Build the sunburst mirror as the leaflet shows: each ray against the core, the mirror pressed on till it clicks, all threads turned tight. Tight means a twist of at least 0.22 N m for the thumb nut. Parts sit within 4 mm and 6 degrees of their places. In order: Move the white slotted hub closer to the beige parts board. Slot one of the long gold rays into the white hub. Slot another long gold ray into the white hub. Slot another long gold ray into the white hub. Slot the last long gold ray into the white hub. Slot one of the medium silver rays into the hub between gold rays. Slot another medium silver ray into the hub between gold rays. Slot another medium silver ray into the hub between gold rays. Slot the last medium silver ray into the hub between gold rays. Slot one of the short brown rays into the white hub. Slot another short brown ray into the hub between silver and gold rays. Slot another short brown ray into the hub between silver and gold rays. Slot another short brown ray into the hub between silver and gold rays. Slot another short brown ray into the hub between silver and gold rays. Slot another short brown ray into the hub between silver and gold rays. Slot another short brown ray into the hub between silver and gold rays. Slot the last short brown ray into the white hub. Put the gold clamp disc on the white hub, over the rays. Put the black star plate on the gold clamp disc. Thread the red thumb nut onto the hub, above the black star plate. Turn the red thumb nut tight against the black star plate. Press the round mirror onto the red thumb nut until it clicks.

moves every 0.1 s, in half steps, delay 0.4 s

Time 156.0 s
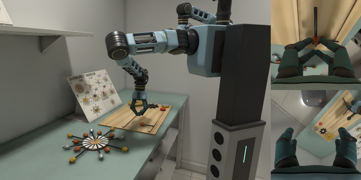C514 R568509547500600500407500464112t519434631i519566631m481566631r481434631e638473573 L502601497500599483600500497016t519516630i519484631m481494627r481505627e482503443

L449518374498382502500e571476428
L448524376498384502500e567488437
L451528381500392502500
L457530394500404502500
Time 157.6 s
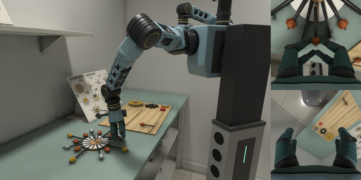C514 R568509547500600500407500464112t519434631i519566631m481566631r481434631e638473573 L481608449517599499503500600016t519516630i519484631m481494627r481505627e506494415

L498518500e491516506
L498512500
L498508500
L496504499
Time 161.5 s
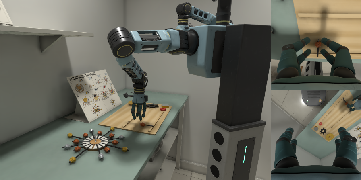C514 R568510547500600500407500464112t519434631i519566631m481566631r481434631e638473573 L504603498501600499536501593027t519521631i519478631m481479631r481522631e484504439

L502498498
L502500498
L502514498
L504532501500498500500
L504546501
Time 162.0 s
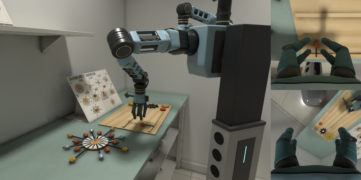C514 R568510547500600500407500464112t519434631i519566631m481566631r481434631e638473573 L505603499500600500537500593027t519521631i519478631m481479631r481521631e484504440

L504552501
L502546498
L502534500t500496500i500505500m500504500r500496500
L502520498
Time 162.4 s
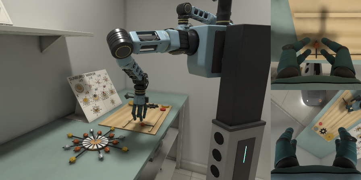C514 R568509547500600500407500464112t519434631i519566631m481566631r481434631e638473573 L505606499500600500537500593027t519521631i519478631m481479631r481521631e483505441

L502510498t500496500i500505500r500496500
Lt500496500i500505500m500504500r500496500
Lt500496500i500505500m500504500r500501500
Lt500496500m500499500r500501500
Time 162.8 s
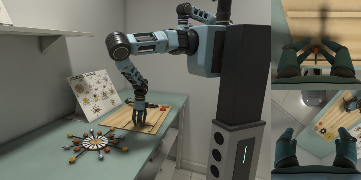C514 R568510547500600500407500464112t519434631i519566631m481566631r481434631e638473573 L505613499500600499536500593023t519519631i519480631m481480631r481520631e481507447

Lt500499499i500504498m500505498r500494498
Lt500496498i500510496m500511496r500486496
Lt500492496i500515493m500518493r500480493
Lt500492496i500514493m500519492r500481492
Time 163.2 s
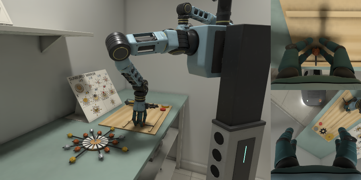C514 R568509547500600500407500464112t519434631i519566631m481566631r481434631e638473573 L505614499500600500536500593013t519514631i519486631m481483631r481519631e481507448

Li500508495
Lt500501500i500499500m500511496r500489496
L502492498t500506502i500492503m500503499r500497499
L502478498
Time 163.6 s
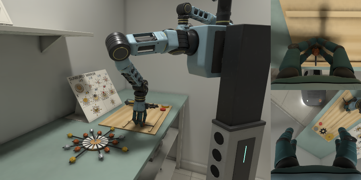C514 R568510547500600500407500464112t519434631i519566631m481566631r481434631e638473573 L505614499500600500536500593000t519509628i519496627m481483631r481516631e481507448

L499460496500498500500t500502502i500497502m500507498r500493498
L494440489500492500500t500494498i500507497m500514494r500485494
L481434470500480500500t500491496i500513494m500519492r500481492
L466436445500462500500
L445452414500442500500t500496498i500507496
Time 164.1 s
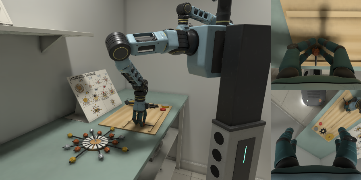C514 R568510547500600500407500464112t519434631i519566631m481566631r481434631e638473573 L505612499500600500536500593007t519514629i519491629m481483631r481517631e481506446

L426472386500422500500t500502501i500498501m500509497r500490496
L413486367500408500500t500506503i500491503m500503499r500496499
L405494358500400502500i500492503e589456417
L402498353498396502500t500502501i500497501m500507498r500493498e585466429
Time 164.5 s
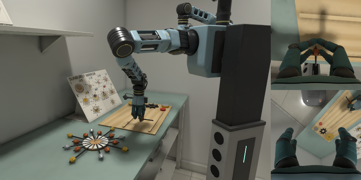C514 R568510547500600500407500464112t519434631i519566631m481566631r481434631e638473573 L502604496500600500528500596000t519508627i519496626m481484630r481516631e485502437

L402500353498396502500t500494498i500508497m500515495r500486495e574482445
L402504353500396500500t500491496i500513494m500519492r500481492e561492457
L402510353500398502500e544506470
L402518351500396502500e526522481
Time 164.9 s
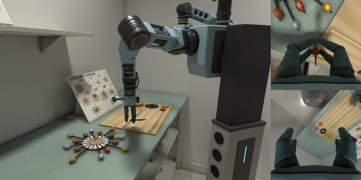C514 R568509547500600500407500464112t519434631i519566631m481566631r481434631e638473573 L490600477501600501483500599006t519513630i519491629m481482631r481517631e499494421

L402524353498398502500t500502501i500498501m500509497r500490496e512534488
L407528358498402502500t500506502i500492503m500503499r500496498
L413530369498408502500t500506502i500492503r500496499
L427528392500424502500t500502501i500497501m500507498r500493498
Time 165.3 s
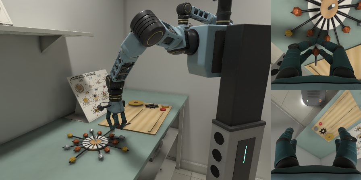C514 R568509547500600500407500464112t519434631i519566631m481566631r481434631e638473573 L474601454501600500433500574000t519508628i519496626m481484630r481516631e509492413

L446522421500444502500t500494498i500507497m500514495r500485495
L467514451498464502500t500490496i500513494m500519492r500481492
L484506475498482502500r500481492
Lt500496498i500507497
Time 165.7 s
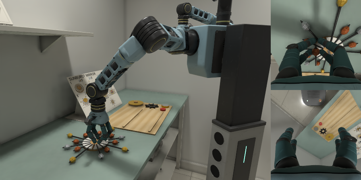C514 R568509547500600500407500464112t519434631i519566631m481566631r481434631e638473573 L459606432501600500404501528006t519513630i519491628m481483631r481517631e511498412

Lt500502501i500498501m500510497r500490496
Lt500507502i500492503m500503499r500497499
Lt500506502
Lt500502501i500497501m500507498r500493498
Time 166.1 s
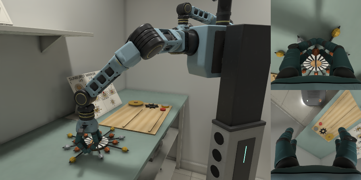C514 R568509547500600500407500464112t519434631i519566631m481566631r481434631e638473573 L451609421500600500400500503000t519508628i519496626m481484630r481516631e508503413

Lt500494498i500508497m500515495r500485495
Lt500490496i500513494m500519492r500481492
hold
Lt500496498i500507497
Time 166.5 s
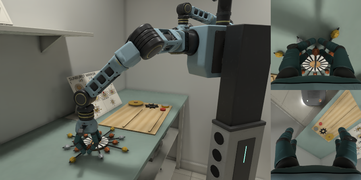C514 R568509547500600500407500464112t519434631i519566631m481566631r481434631e638473573 L451609421500600500400500502006t519513629i519491628m481483631r481517631e508503413

Lt500502501i500498501m500510497r500490497
Lt500507502i500492503m500503499r500497499
L504506499498500500500t500506502i500492503
L506518499494500501500t500502501i500497501m500507498r500493497e491512506
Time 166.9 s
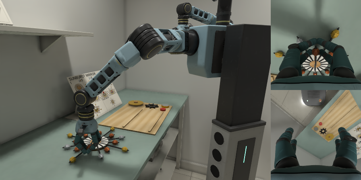C514 R568509547500600500407500464112t519434631i519566631m481566631r481434631e638473573 L451609421500600500400500502000t519508628i519496626m481484630r481516631e508503413

L506528501492500500500t500494498i500508497m500515495r500485494
L504530503t500490496i500513494m500519492r500481492
L504528503m500519492
L504522503t500496498
L503514505t500502501i500498501m500509497r500490497
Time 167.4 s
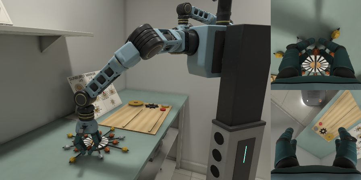C514 R568509547500600500407500464112t519434631i519566631m481566631r481434631e638473573 L452610421500600499400500502008t519514630i519490629m481483631r481517631e508503413

L503508505t500506502i500492503m500503499r500496499
L501504506t500506502i500492503
Lt500502501i500497501m500507498r500493498
Li500499500m500506498r500494498
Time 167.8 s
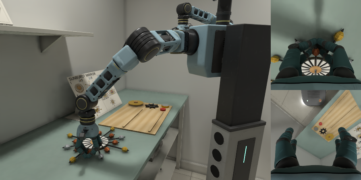C514 R568510547500600500407500464112t519434631i519566631m481566631r481434631e638473573 L452615422500600496400500502000t519509628i519496626m481484631r481516631e505506415

Lt500503501i500496501m500502499r500498499
L504500501t500507501i500490502m500497500r500503500
Lt500508501i500489502m500496500r500505500
Lm500496500r500505500
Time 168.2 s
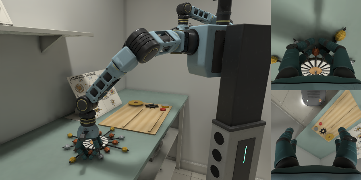C514 R568509547500600500407500464112t519434631i519566631m481566631r481434631e638473573 L452616422500600496400500502008t519514630i519490629m481483631r481517631e505506415

Lr500503500
Lm500499500r500501500
hold
hold
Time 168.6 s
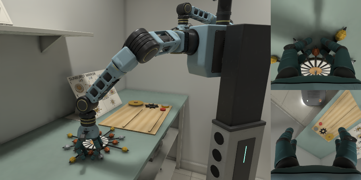C514 R568509547500600500407500464112t519434631i519566631m481566631r481434631e638473573 L452616423500600496400500502023t519520631i519482631m481480631r481520631e505506416

L502482500
L500464500t500506500i500493500m500494500r500506500
L500432500
L496406501i500495500e530450481
L487378506m500498500e532444482
L475360512e527446487
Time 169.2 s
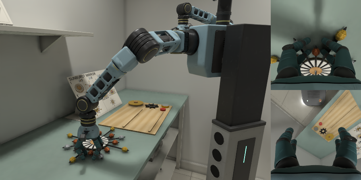C514 R568509547500600500407500464112t519434631i519566631m481566631r481434631e638473573 L452616423500600496400500502027t519522631i519479631m481478631r481522631e505506415

L462352517e520452494
L453356522
L451370523
L455390522
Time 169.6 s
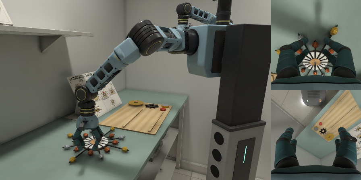C514 R568510547500600500407501464112t519434631i519566631m481566631r481434631e638473573 L451603423500600496400500502038t519527631i519473631m481473631r481527631e508498413

L464424518
L475454512
L487478506
hold
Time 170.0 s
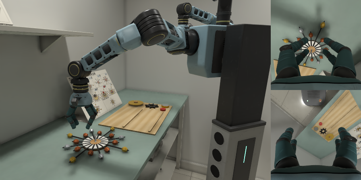C514 R568509547500600500407501464112t519434631i519566631m481566631r481434631e638473573 L444581426500600496400500502039t519528631i519473631m481473631r481528631e511491412

hold
hold
hold
R504502499 L502502500
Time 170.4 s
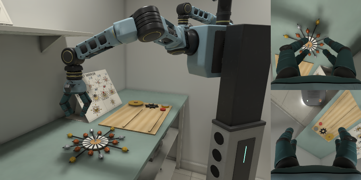C514 R568509547500600500407500464112t519434631i519566631m481566631r481434631e638473573 L439572428500600496400500502039t519528631i519473631m481473631r481528631e509489414

R502514498e496514499 L502512498e500518498
R502530498e496532499 L502528498e500536498
R502548498e496548499 L504548499e500552500
R504564499e498560502 L504562499e498560502
R504566499e498562502 L504566501e496562501
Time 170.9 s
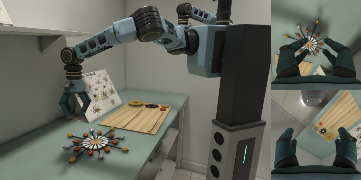C514 R568510547500600500407500464112t519434631i519566631m481566631r481434631e638473573 L439571429500600496400500502039t519528631i519473631m481473631r481528631e509489414

R504564501e498560502 L502562500e498560502
R502556500e498556500 L502556500e498558502
R502556498e496556499 L502554498e498556502
R502554498e496554499 L502554498e498556502
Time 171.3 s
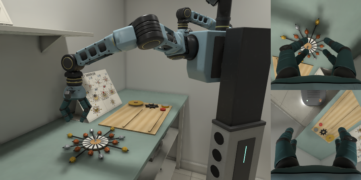C514 R568517547500600500407500464112t519434631i519566631m481566631r481434631e638479573 L439579428500600496400500502039t519528631i519473631m481473631r481528631e509495414

R502552498e498552500 L502552498e500554500
R504548499e498550498 L502548498e500552500
R504544499e496550497 L502544500e502552500
R504536499e497544495 L502534500e502546500
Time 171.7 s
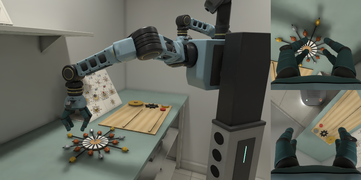C514 R568527547500600500407500464112t519434631i519566631m481566631r481434631e638489574 L439589429500600496400500502039t519528631i519473631m481473631r481528631e509504414

hold
hold
R502502498
hold
